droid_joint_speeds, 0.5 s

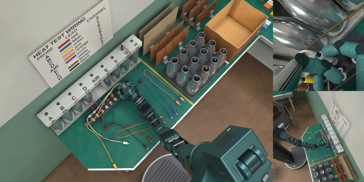R joints 25 24 40 154 -53 20, 676 -183 77, 95 -10 -30, -31 -4 -95, 21, tips 0 29 105, 14 8 135, -10 6 134. Torso joints 646. Base. Camera 190 252 1505, 24 -30 -92, -77 -64 1

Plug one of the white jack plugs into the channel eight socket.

[0.02, -0.08, 0.27, -0.09, 0.15, 0.12, 0.96, 0.000, 0.000, 0.002, 0.000, 0.000, 0.000, 0.000, 0.000, 0.000, 0.001, 0.000, 0.000, 0.000]
